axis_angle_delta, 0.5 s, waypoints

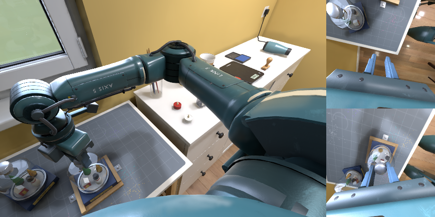R 384 6 152, 1 1 -100, -86 -50 -1, 33. L 346 256 197, 0 0 -100, -100 -3 0, 26. Base. Camera 94 -50 530, 57 -44 -69, -61 -79 0

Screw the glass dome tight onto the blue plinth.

right position: 0.0 0.0 -0.1; rotation: -0.97 0.03 0.24 0.1; gripper: 6.5
left position: 0.0 0.0 -0.1; rotation: -0.22 -0.03 -0.97 0.5
base: -0.1 0.0 0.0
